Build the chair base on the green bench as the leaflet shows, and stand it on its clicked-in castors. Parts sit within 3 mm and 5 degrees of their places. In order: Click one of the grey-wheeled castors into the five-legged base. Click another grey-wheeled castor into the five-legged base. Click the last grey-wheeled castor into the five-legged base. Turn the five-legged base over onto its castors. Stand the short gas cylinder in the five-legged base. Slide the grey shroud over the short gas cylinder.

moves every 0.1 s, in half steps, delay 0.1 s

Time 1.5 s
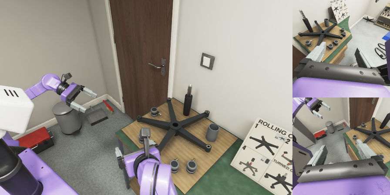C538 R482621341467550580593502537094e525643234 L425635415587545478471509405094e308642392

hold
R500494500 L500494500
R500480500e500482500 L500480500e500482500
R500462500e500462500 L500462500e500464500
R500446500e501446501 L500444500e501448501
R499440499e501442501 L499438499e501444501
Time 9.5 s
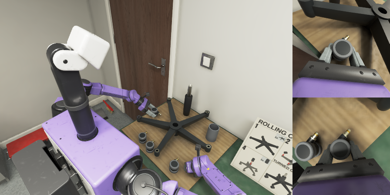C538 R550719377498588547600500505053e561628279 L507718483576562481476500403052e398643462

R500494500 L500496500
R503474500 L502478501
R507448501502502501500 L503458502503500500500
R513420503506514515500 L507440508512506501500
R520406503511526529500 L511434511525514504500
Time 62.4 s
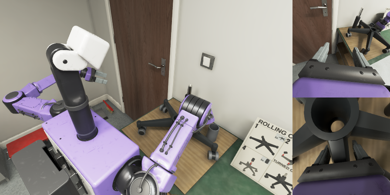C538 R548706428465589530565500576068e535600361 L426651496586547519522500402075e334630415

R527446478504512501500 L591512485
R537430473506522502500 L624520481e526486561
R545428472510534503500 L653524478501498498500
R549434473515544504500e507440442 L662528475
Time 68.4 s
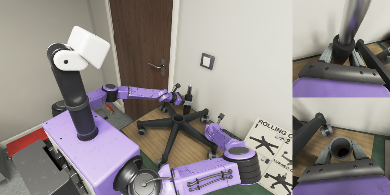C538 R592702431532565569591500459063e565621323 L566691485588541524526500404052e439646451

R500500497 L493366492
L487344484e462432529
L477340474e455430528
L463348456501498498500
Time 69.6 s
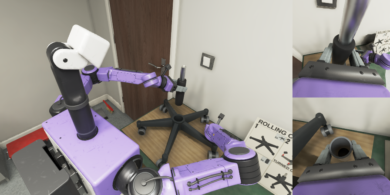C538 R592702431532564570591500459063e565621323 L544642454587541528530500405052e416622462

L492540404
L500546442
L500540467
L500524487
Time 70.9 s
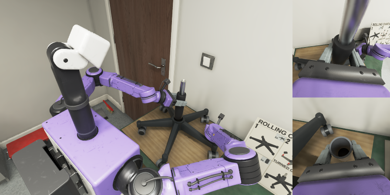C538 R593702431532564570591500459063e565621323 L543652438587541529531500405052e421624461

L499534502
L498548499
L498558499500500500500
L498560499
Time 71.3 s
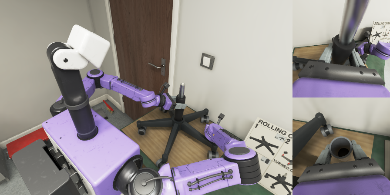C538 R593702431532564570591500459063e565621323 L543658438587538530532500405052e421628461

L498556499
L497546498
L497536498
L497524498e498522499
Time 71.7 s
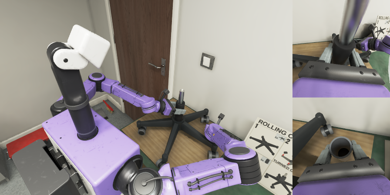C538 R593702431532564570591500459063e565621323 L543668439587539529532500405052e421633461

L498514499
L498508499
hold
L500508500
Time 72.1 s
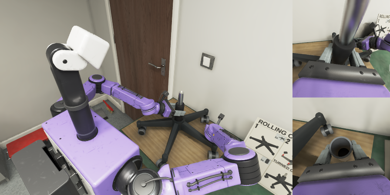C538 R592702431532564570591500459063e565621322 L543669438588538530532500405052e421636461

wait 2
R502498501 L500510500499500502523
R502496501
R502494501 L498506499
R500488500 L494500498
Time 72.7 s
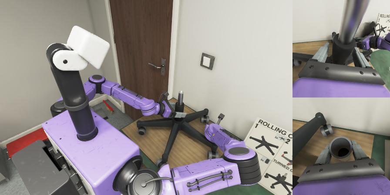C538 R593702431532564570591500459063e565621323 L543670438588538530532500405075e421637461

R498472499 L482494494
R498452499 L469488491
R497416500 L453482488
R494382501 L439478487500500503500
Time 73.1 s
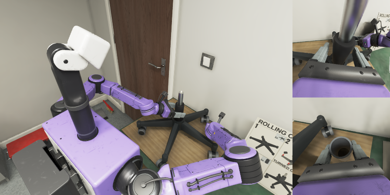C538 R593698431532564570591500459063e565618322 L541670438587539529532500405075e419636461

R492360501 L422474489
R489352501 L411474493499502504500
R483352502 L406478510498502506500
R479352504 L405486527497502510500
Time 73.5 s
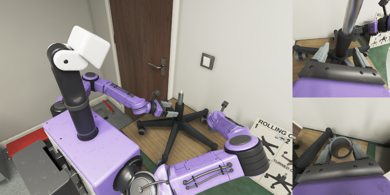C538 R592678431532564570591500459063e561602320 L529666436587540529532500405075e410633463

R472352506500496500500 L407496541496502512500
R464356507500492500500 L409502548496504512500
R454360510500478500500 L411506552496504512500
R444366509500466500500 L411506555496504515500
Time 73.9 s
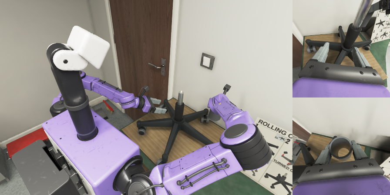C538 R588653432531564570592500460063e554588316 L513665441585545527530500405075e391629463

R437374512500454500500 L413506559496504515500
R430380511500448500500 L413508559496504515500
R422390512500446500500 L414510560496504512500
R413394513500446500500 L413510559496502512500
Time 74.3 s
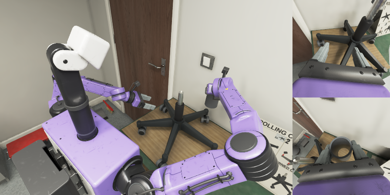C538 R578632433515565575598499481063e555589310 L498666451582552524528501404075e372627457

R402404514502446501500 L417510557496502512500
R392412514502446501500 L422510553497502510500
R381430515500446500500 L430510547498502509500
R372444516500450500500 L439508541498502506500
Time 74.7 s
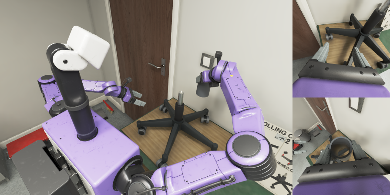C538 R563616436492565576599499511063e556590311 L484667461578558522526500404075e358628448

R380472517499464502500 L453506534
R396496515500478503500e490488520 L465504526
R429516510 L476502517499500502500
R459526503 L484502510
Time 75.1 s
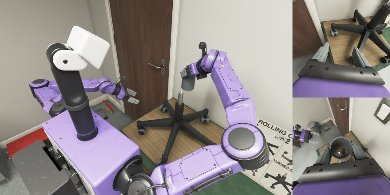C538 R543609439475565572594500534063e555589316 L475669467577560520526500403075e351630441

R484522500
R496516499 L496500505
L498500503
R500502500
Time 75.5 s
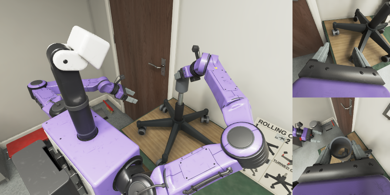C538 R538613439473564572594500535063e554589317 L473669468577561520526500403075e349630440

hold
hold
hold
R500510500501498498500
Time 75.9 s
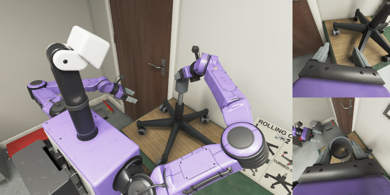C538 R538613439473564572594500535063e555589317 L473669468577561520526500403075e349630440

R502524501
R502554501
R503584500
R501610498
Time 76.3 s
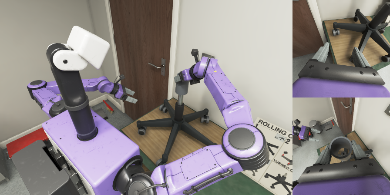C538 R538618440473564572593499536063e555590317 L473669468577561520526500403075e349630440

R501618498
R500606500
R500588500
R500584500
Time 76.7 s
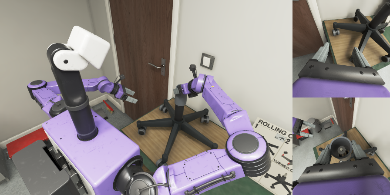C538 R538637440473564572593499536063e559596316 L473669468577561520526500403075e349630440

R500592497e508522509
R501604498e509526512
R501608498e509530515
R500596500e510534516
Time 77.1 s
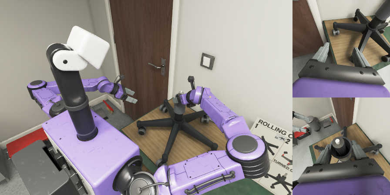C538 R538653439473564572593499536063e561601318 L473669468577561520526500403075e349630440

R500576500
R500552500
R501534498
R501518498
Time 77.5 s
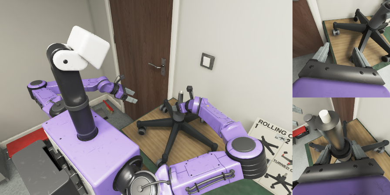C538 R538665439473564572593499536063e562606320 L473669468577561520526500403075e349630440

hold
hold
hold
hold
R501506498498500499531
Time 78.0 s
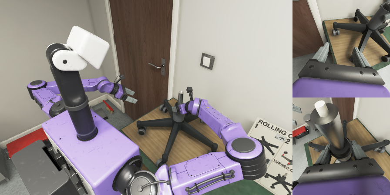C538 R538666439473564572593499536063e562607320 L473669468577561520526500403075e349630440

R501504498
R502498497
R503492492
R507480478
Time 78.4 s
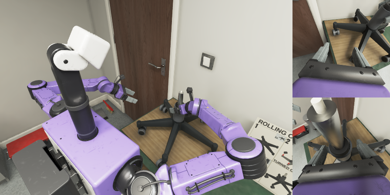C538 R538666439473565571593499536094e562606320 L473669469577561520526500403075e349630440

R514468463
R530448432
R547434405500502500500
R569434384502514501500
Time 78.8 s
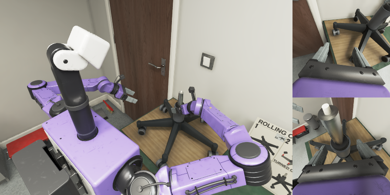C538 R540662434473565571593499536094e563605313 L473669469577561520526500403075e349630440

R582446374502526501500
R591466368502540501500
R592486367502548501500
R583518369502554501500
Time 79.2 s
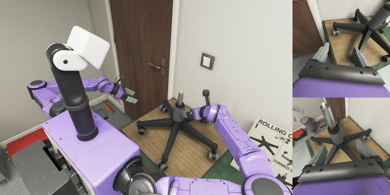C538 R553652413482564575597499524094e561608289 L473669468577561520526500403075e349630440

R568548375503554502500
R542572398504546501500
R519580424503536500500
R504568452500522500500
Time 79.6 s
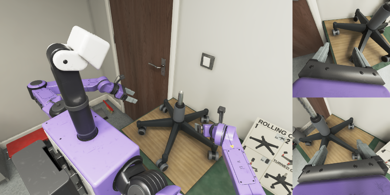C538 R565658392504562579600500495094e553626266 L473669468577561520526500403075e349630440

R497552472
R496532486499506502500
R498518493
R500508497
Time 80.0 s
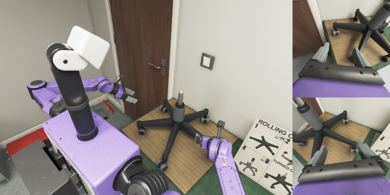C538 R565667386512561578599500485094e548637260 L473669469577561520526500403075e349630440

hold
hold
hold
hold
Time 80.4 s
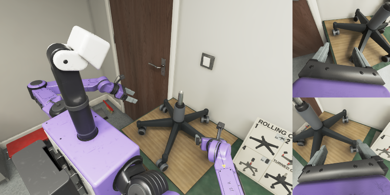C538 R565668386512561578599500484094e547638259 L473669468577561520526500403075e349630440

hold
hold
hold
hold
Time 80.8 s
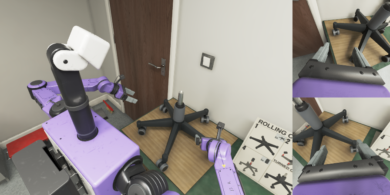C538 R565669386512561578599500484094e548638260 L473669468577561520526500403075e349630440

hold
hold
hold
hold
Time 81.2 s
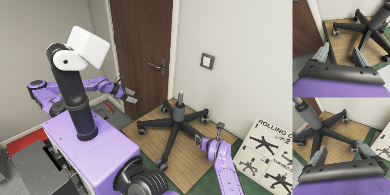C538 R565669386512561578599500484094e548638260 L473669468577561520526500403075e349630440

done
